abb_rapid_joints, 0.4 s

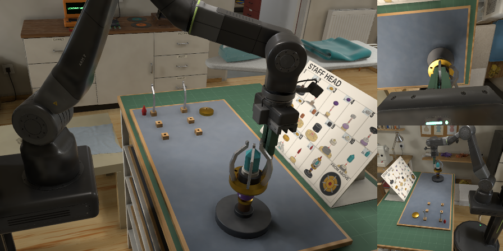R joints 25 39 64 0 77 -26, 551 -298 1081, 0 0 -100, 2 -100 0, 5. Torso joints 490. Base. Camera 146 -908 1539, 28 82 -50, 95 -30 4
MoveAbsJ [24.7,38.9,64.4,0.0,76.8,-25.9], vmax, fine, tool0;
g_MoveTo 5.2;
Set_torso [489.7];
Set_base [0.0,0.0,0.0];

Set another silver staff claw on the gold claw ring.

MoveAbsJ [24.7,38.8,64.4,0.1,76.9,-25.9], vmax, fine, tool0;
g_MoveTo 20.4;
